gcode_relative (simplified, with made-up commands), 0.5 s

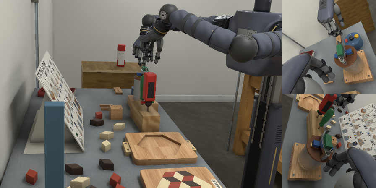R 477 -284 194, 0 0 -100, 63 77 0, 32, tips 15 23 124, 24 70 126, 6 70 125, -10 40 66, -21 39 60. L 541 -52 258, 0 0 -100, -15 99 0, 29, tips 15 -25 125, 24 -69 126, 6 -69 126, -10 -40 66, -21 -39 60. Base. Camera 1147 1190 509, -40 -87 -28, -92 39 7

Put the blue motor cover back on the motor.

T1 G91 G1 X-11.6 Y-29.0 Z-69.2 A0.2 B0.0 C18.6 S31.9
T2 G91 G1 X0.0 Y0.0 Z0.0 A0.0 B0.0 C0.0 S29.3
